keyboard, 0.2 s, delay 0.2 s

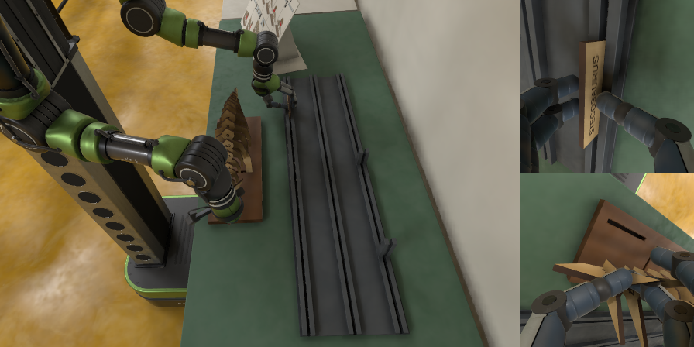R -130 678 406, -16 89 44, -52 -45 72, 5, tips 0 12 133, 12 46 147, -12 21 151. L 32 788 868, 51 86 1, -86 51 0, 13, tips 0 -1 140, 12 -32 147, -12 -29 147. Base. Camera 810, -5 80 59, 100 7 0

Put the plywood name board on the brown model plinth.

R> f1 x5 L> f1
